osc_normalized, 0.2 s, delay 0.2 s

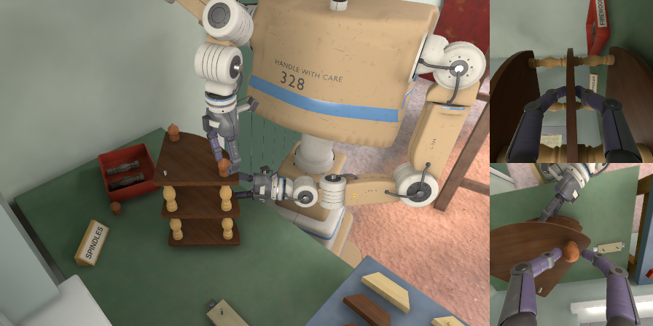R 370 -111 292, 0 0 -100, 50 87 0, 31, tips 0 -23 145, 0 24 146. L 304 -178 137, 36 -93 1, 0 -1 -100, 5, tips 0 11 145, 0 -11 145. Base. Camera 870 202 802, -67 -35 -66, -46 89 0

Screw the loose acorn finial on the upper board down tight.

[0.001, 0.000, -0.002, 0.009, -0.011, 0.671, 0.47, 0.000, 0.000, 0.000, 0.000, 0.000, 0.000, 0.000, 0.000, 0.000, 0.000, 0.000, 0.000, 1.00, 0.000, 0.000, 0.000, 0.000, 0.000, 0.000, 0.000, 0.000, 0.000]
